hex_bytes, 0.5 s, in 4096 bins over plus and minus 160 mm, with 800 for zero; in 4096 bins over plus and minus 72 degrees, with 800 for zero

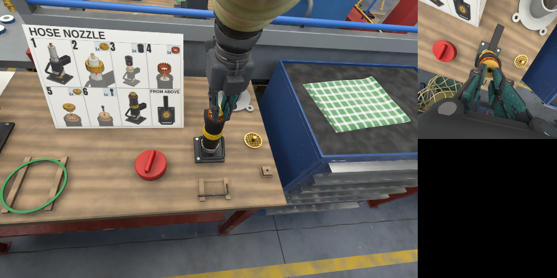R 70 367 326, 2 100 0, 98 -2 18, 17. Camera 599, 10 84 54, 99 -11 0

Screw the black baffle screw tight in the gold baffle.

84E8878007FC7FE1D9D96
